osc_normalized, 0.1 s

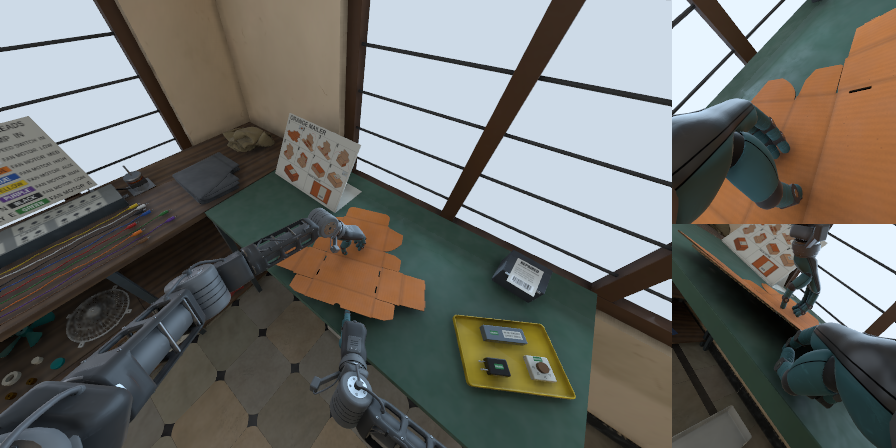R 414 83 -9, 31 10 -95, 90 29 33, 0, tips 33 78 95, 29 110 121, 6 40 64, -10 38 59. L 677 193 18, 0 0 -100, -79 61 0, 41, tips 15 -20 124, 21 -76 126, 4 -76 125, -12 -77 122. Base. Camera 229 35 725, 58 29 -76, 45 -89 0

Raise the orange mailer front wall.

[0.000, 0.000, 0.000, 0.000, 0.000, 0.000, 1.00, 0.000, 0.000, 0.000, 0.000, 0.000, 0.000, 0.000, 0.000, 0.000, 0.000, 0.000, 0.000, -0.036, -0.013, 0.040, 0.003, 0.005, -0.064, 0.11, 0.003, 0.007, 0.003, 0.000, 0.000, 0.000, 0.000, 0.000, 0.000, 0.000, 0.000, 0.000, 0.000, 0.000, 0.000]
